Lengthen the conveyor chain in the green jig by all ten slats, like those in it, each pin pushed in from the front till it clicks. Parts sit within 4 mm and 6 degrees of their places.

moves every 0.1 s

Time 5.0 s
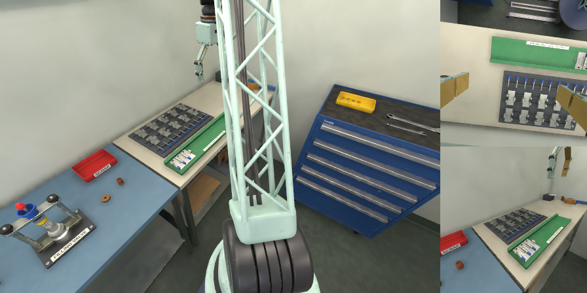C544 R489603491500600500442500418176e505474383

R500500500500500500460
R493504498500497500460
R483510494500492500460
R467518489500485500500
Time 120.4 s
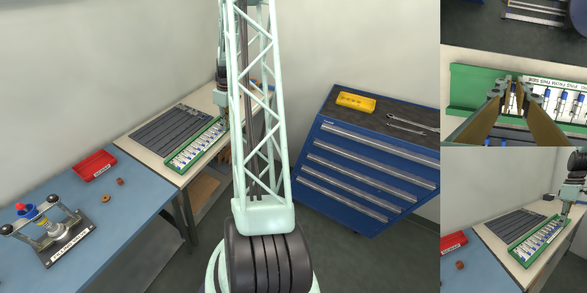C544 R506670471500600500445500417010e511491400

hold
hold
hold
hold
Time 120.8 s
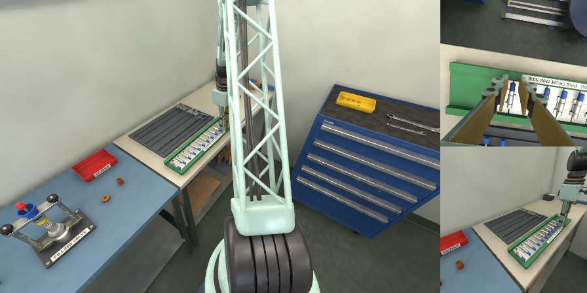C544 R506670471500600500445500417024e511490400

hold
R500499500
R499489501
R496480503500503500531
R487480511500515500500
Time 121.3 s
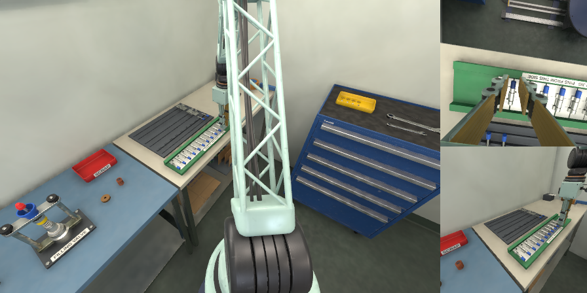C544 R505665471500600500443500418025e511488398

R477489522500528500500
R466497532500535500500
R459501538500536500500
R455502541500535501500
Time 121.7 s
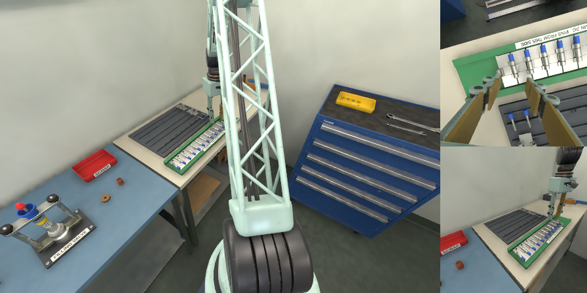C544 R492662484501600500412500452055e503493402

R455503541501535501500
R455502541502535501500
R455503542502535501500
R456503541502536501500
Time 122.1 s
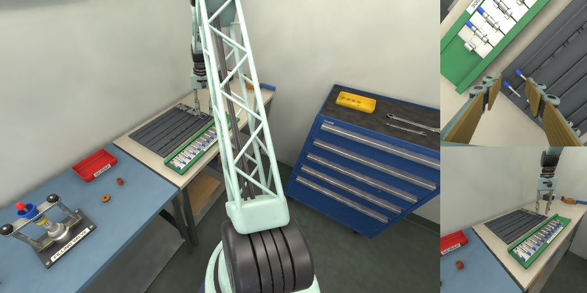C544 R473663501501600499400501503055e492506410

R458503539502536501500
R463502533502534501500
R474502525502527501500
R484502515503518501500
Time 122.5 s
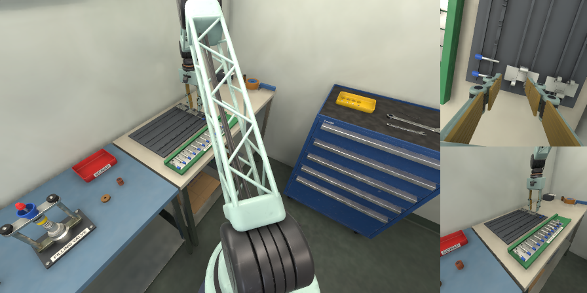C544 R458663515501600498413502550055e484520417

R493501507503509502500
hold
hold
hold
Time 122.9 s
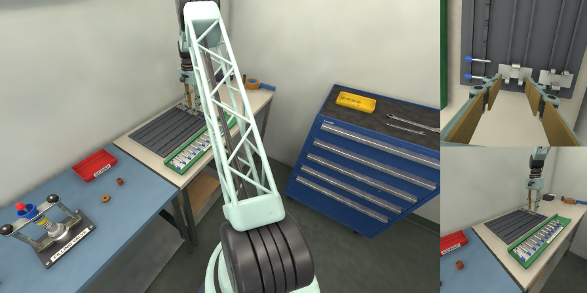C544 R456663517500600500418500557055e483521417

R499509500
R499516499500500500494
R499515499
R500506500500500500460
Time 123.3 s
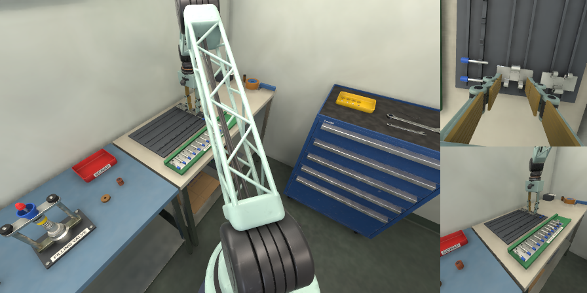C544 R456668516500600500418500557053e483523418

R500501500500500500460
R500501500500500500460
R500501500500500500490
R500500500500500500490
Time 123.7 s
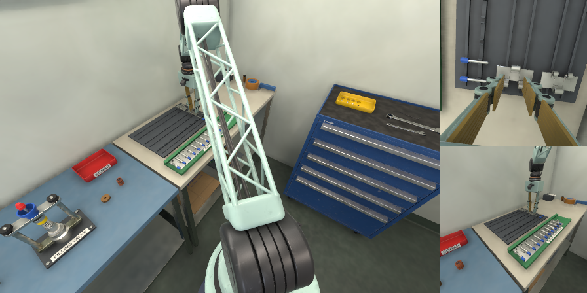C544 R456668516500600500418500557041e483523419

R501492500500499500490
R502482499500497500500
R507479496500486500500
R514484492499473500500
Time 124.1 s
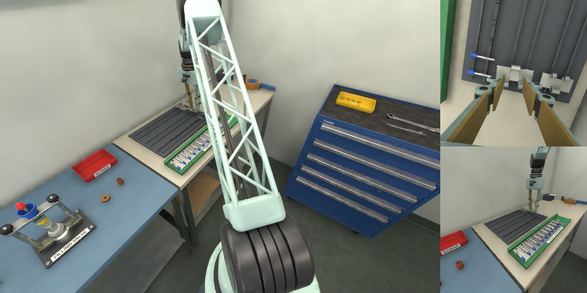C544 R458662515500600501410499543041e484519417

R519492490499466500500
R521496488499463500500
R521501488500462499500
R522501488500462499500
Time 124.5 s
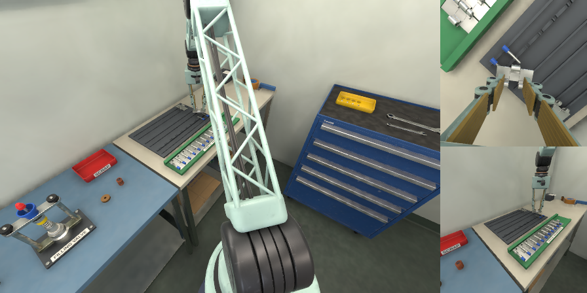C544 R467661510500600501401500489041e489512414

R522500488499462499500
R522500488499462499500
R521500488499462499500
R522499488499462499500
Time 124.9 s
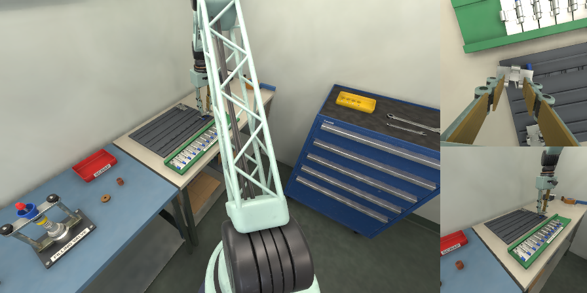C544 R476661505500600501423500436041e494507411

R521501488499462500500
R521501488499461500500
R522500488500462499500
R522500488500462499500
